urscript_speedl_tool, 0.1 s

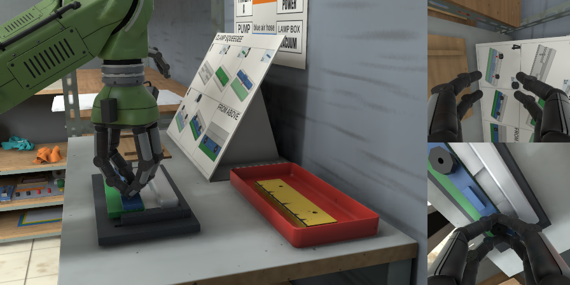R -129 227 643, 0 100 0, 94 0 -33, 0, tips 20 -6 146, 18 4 146, -18 9 147, -18 2 143. L -150 132 1108, 61 71 34, 71 -68 15, 55, tips 18 35 146, 18 -35 147, -18 -35 146, -18 35 147. Base. Camera 1155, 0 25 97, 100 2 0

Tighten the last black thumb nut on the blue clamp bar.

speedl(in_tool([0.000, 0.000, 0.000, 0.00, 0.00, 0.00]), a=5) # right
rq_move(255) # right
set_thumb([0.000, 0.000, 0.000]) # right
set_index([0.000, 0.000, 0.000]) # right
set_middle([0.000, 0.000, 0.000]) # right
set_ring([0.000, 0.000, 0.000]) # right
speedl(in_tool([0.000, 0.000, 0.000, 0.00, 0.00, 0.00]), a=5) # left
rq_move(145) # left
set_thumb([0.000, 0.000, 0.000]) # left
set_index([0.000, 0.000, 0.000]) # left
set_middle([0.000, 0.000, 0.000]) # left
set_ring([0.000, 0.000, 0.000]) # left
set_base([0.000, 0.000, 0.00])
